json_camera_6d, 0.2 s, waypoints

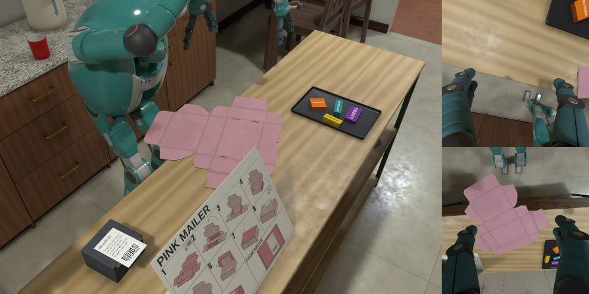R -70 -379 1409, 0 73 68, 58 -55 60, 126, tips 0 -75 146, 12 74 147, -12 74 147. L 274 -476 1749, 19 81 55, -38 58 -72, 126, tips 0 75 145, 12 -74 147, -12 -74 147. Base. Camera 995, 0 -74 -68
{"right": {"position": [-0.070, -0.379, 1.409], "rotation": [-0.812, -0.396, 0.428, 0.583, -0.550, 0.597], "gripper": 0.126, "thumb": [0.000, -0.075, 0.146], "index": [0.012, 0.074, 0.147], "middle": [-0.012, 0.074, 0.147]}, "left": {"position": [0.274, -0.476, 1.749], "rotation": [0.903, 0.074, -0.423, -0.383, 0.583, -0.717], "gripper": 0.126, "thumb": [0.000, 0.075, 0.145], "index": [0.012, -0.074, 0.147], "middle": [-0.012, -0.074, 0.147]}, "base": [0.000, 0.000, 0.000]}

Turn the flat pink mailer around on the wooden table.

{"right": {"position": [-0.070, -0.379, 1.409], "rotation": [-0.812, -0.397, 0.427, 0.583, -0.550, 0.598], "gripper": 0.126, "thumb": [0.000, -0.075, 0.146], "index": [0.012, 0.074, 0.147], "middle": [-0.012, 0.074, 0.147]}, "left": {"position": [0.279, -0.423, 1.731], "rotation": [0.886, 0.013, -0.464, -0.395, 0.544, -0.741], "gripper": 0.126, "thumb": [0.000, 0.075, 0.145], "index": [0.012, -0.074, 0.147], "middle": [-0.012, -0.074, 0.147]}, "base": [0.000, 0.000, 0.000]}
